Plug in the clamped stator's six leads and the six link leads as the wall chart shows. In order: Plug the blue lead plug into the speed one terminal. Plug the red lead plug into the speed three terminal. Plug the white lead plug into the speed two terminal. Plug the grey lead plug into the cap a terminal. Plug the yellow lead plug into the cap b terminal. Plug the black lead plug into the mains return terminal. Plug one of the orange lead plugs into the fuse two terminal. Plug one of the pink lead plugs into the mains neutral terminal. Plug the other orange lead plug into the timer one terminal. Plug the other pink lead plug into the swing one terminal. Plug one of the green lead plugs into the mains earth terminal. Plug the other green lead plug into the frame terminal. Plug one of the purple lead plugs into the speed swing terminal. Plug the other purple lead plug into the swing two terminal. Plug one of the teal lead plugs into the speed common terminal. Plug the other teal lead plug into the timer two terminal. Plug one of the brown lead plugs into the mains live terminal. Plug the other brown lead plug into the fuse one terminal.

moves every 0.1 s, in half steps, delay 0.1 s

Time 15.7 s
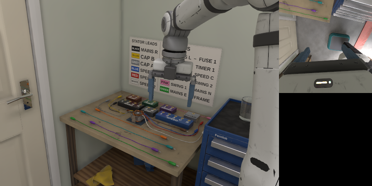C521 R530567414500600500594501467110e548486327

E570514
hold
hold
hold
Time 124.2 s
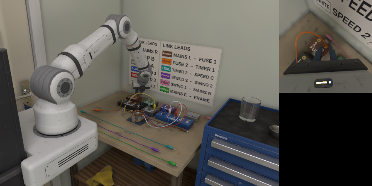C521 R509632599486582556598501522023e481519510

R506466475497506506500
R503484492494514511500
R504488499493522518500
R506484500490526521500
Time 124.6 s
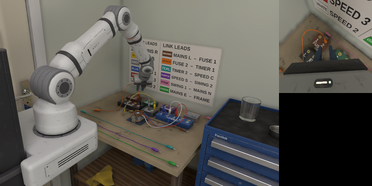C521 R511623593486582555598506517023e481511506

R506484503489526523500
R507488507490526524500
R507490510490528524500
R506492511490528524500
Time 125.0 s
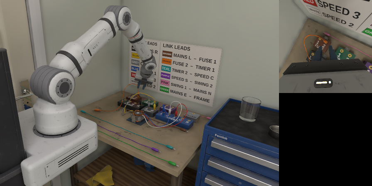C521 R512620594483583553598521499023e482512505

R506494514490528524500
R506498514489528523500
R507500516490528521500
R504500516491526523500
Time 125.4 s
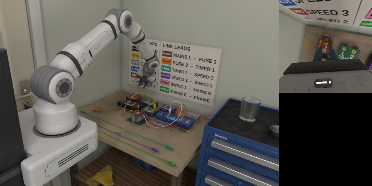C521 R513619597478584550589538475023e483515507

R504502516490526524500
R504504516490528524500
R504506516490528524500
R504504516491528523500
